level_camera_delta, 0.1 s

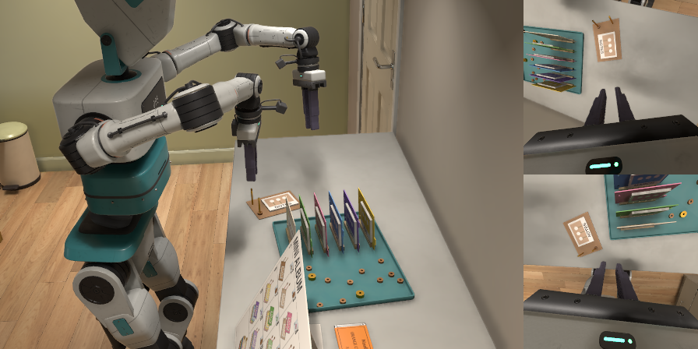R -70 756 1368, -2 100 7, -12 6 -99, 24. L 112 725 1595, 4 97 -22, -40 22 89, 22. Base. Camera 1761, -3 49 87, 100 6 0

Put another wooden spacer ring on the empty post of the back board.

R504485462503518505500 L500500500500500500500 B500500500
